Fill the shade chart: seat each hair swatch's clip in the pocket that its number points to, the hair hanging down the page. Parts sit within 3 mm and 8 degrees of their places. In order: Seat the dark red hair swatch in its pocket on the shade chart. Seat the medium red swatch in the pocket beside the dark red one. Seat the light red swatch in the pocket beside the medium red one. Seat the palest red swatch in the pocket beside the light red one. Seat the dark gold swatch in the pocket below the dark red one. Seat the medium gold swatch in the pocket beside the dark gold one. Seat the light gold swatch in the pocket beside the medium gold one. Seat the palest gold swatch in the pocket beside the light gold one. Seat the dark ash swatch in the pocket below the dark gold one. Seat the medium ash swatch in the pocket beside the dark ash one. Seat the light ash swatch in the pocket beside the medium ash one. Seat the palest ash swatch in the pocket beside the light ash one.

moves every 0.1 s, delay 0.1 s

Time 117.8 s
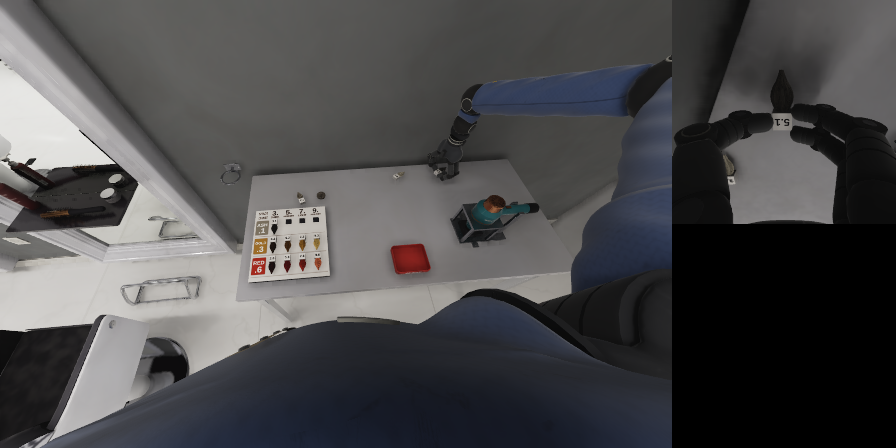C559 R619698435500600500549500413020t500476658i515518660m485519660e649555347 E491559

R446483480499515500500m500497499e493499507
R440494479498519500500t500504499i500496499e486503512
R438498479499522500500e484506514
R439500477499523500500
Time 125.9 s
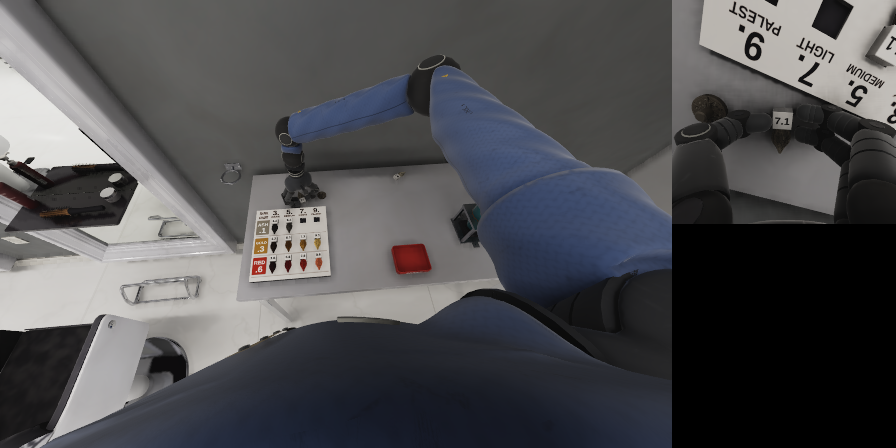C559 R464708403500600500409500459026t500474659i515523660m485523660e557572381 E491559

Rt500504500i500495500m500495500
Rt500504500i500495500m500495500
Rt500499500i500501500m500498500
R500497499t500501498i500499499m500499499
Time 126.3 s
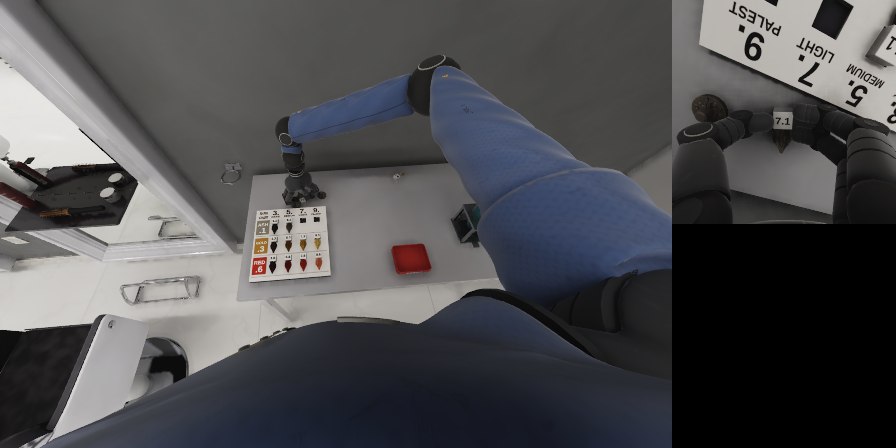C559 R464708403500600500409500459020t500477659i515519660m485519661e557572381 E491559

R500489498501498500500t500503497i500498498m500498498
R500479497501493500500t500503498i500498499
R500476495500479499500m500498499
R500480491500465498500t500502500i500498500
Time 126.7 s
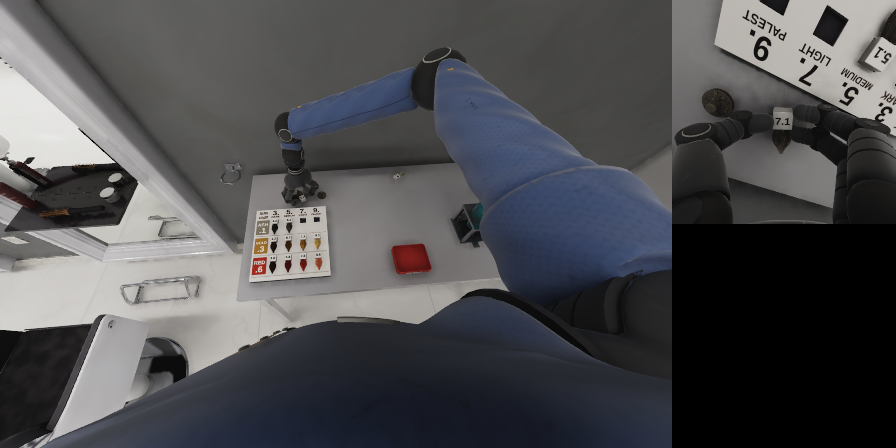C559 R464703402499600501413500451020t500477658i515519660m485518660e559569382 E491559

R499483490501457499500e493472503
R500487488501455499500i500497499
R502489486501454499500t500503499m500497499
R503491484501454499500t500504499i500497499
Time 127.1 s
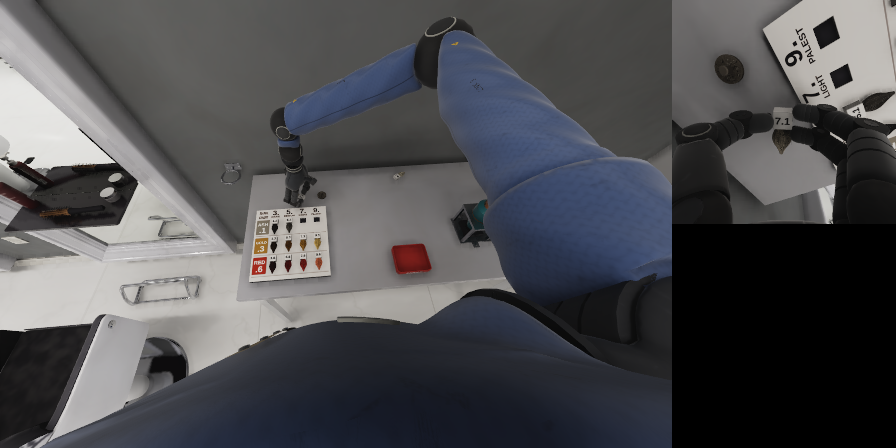C559 R464696398500600502460502408020t500476659i515519660m485518660e557557383 E491559

R502493484501454499500
R502495483501454499500e493477500
R501497482500455500500e494477500
R501498482500454500500
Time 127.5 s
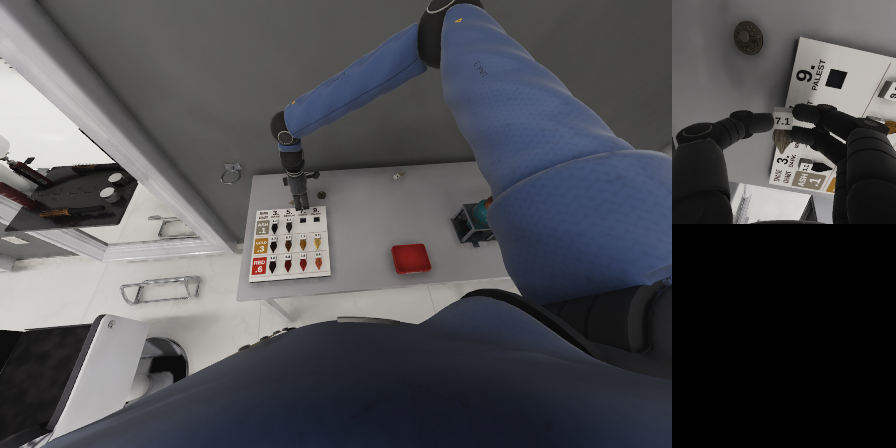C559 R465694391499600503529503404019t500477659i515519660m485518660e555547383 E491559

R502499482501454500500
R502501482500454500500
R502500483500454500500e490483498
R502502483500455500500e491487498
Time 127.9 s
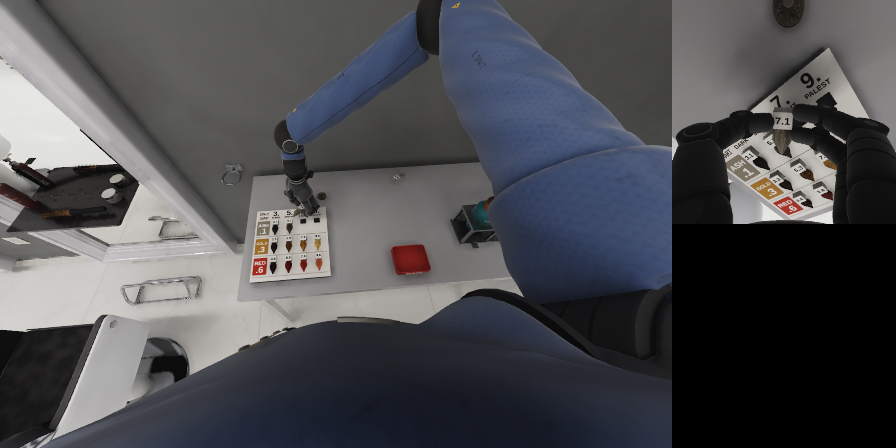C559 R466696384497600502584504445019t500477659i515519660m485518660e552540383 E491559

R501503482500458500500e508510501
R501505484500464500500e523535503
R502511487500476500500e523540503
R502516490500488500500e510531501
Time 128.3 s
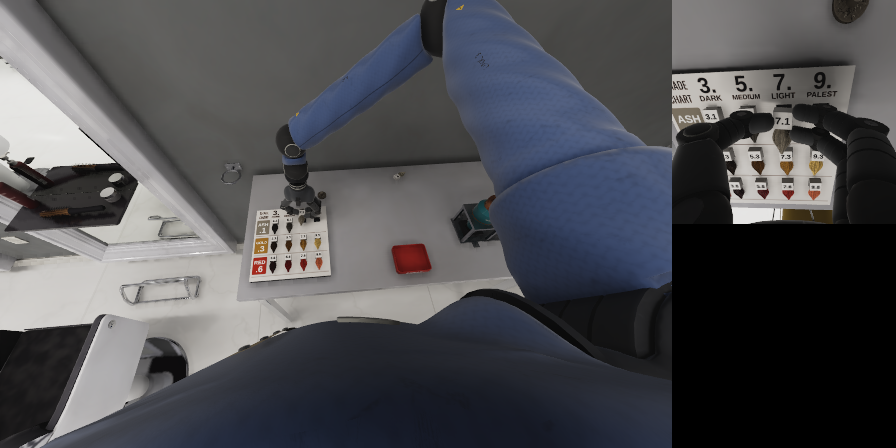C559 R468697377496600500600504501019t500477659i515519660m485518660e555541383 E491559

R499512494e501516500
R498509496e498510500
R498501499500500500500
R500500499
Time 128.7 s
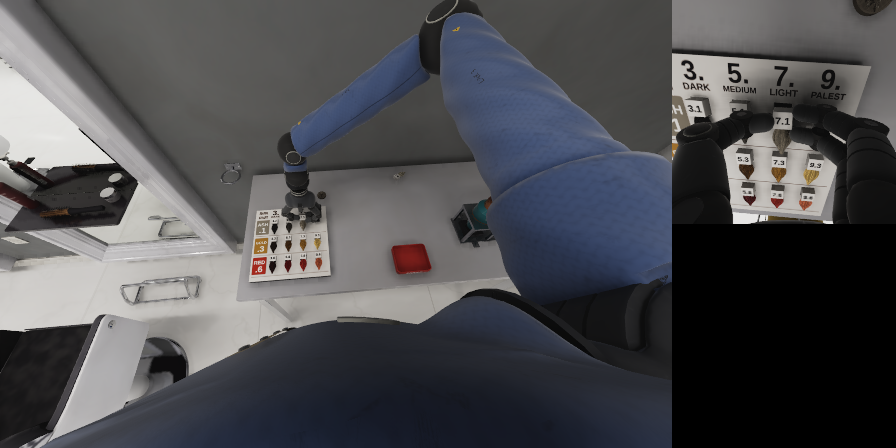C559 R467702375496600499600504507019t500477659i515519660m485518660e556549383 E491559

hold
hold
hold
hold
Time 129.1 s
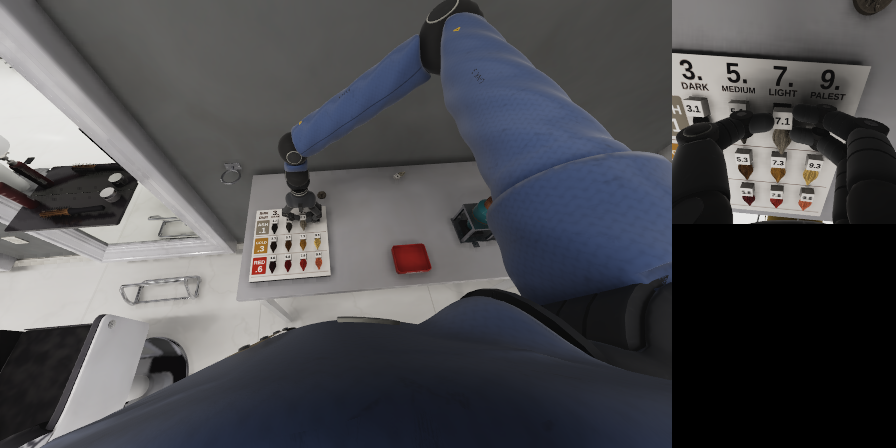C559 R468702375496600499600504507019t500477659i515519660m485518660e557550383 E491559

R498501499501501502500
R498503500501502503500
R499503500500502502500
R499503500
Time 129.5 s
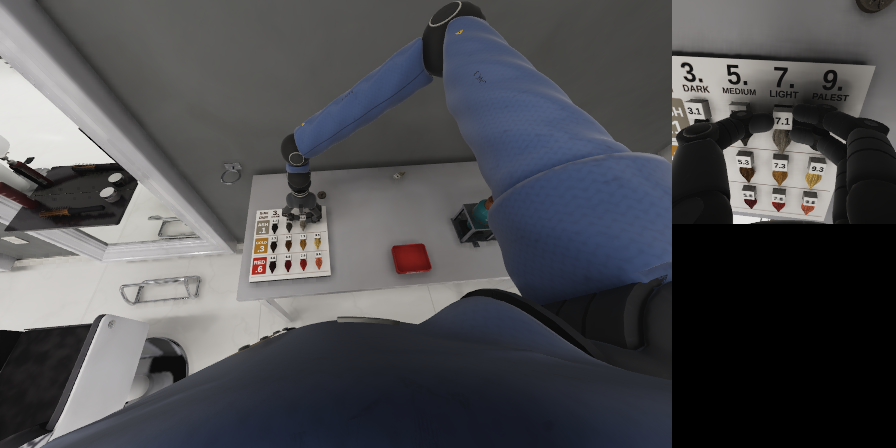C559 R467703376493600500600507505019t500477659i515519660m485518660e559551383 E491559

R499503499
R499503499
R499502499
hold
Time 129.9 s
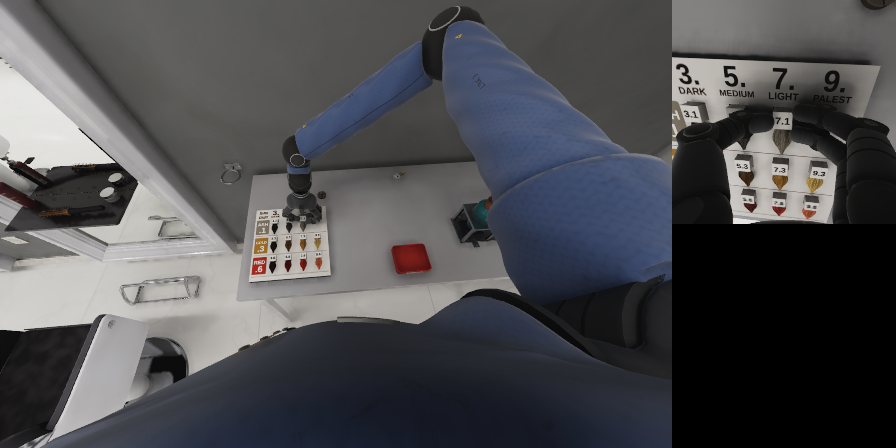C559 R467705376493600499600507505019t500477659i515519660m485518660e559553383 E491559

hold
hold
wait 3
R500500499
hold
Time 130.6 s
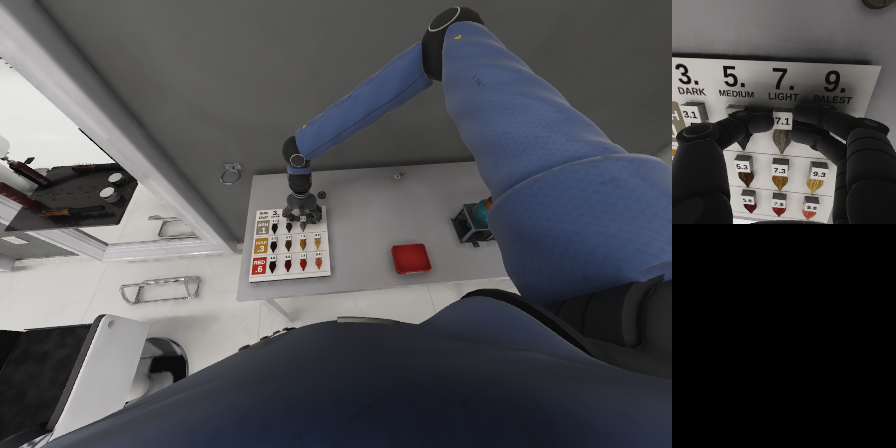C559 R467705376493600499600507505019t500477659i515519660m485518660e559553383 E491559

hold
hold
R499499499t500502499i500498499m500499500
Rt500500501i500499500m500499500
Rt500498500i500502500m500502500
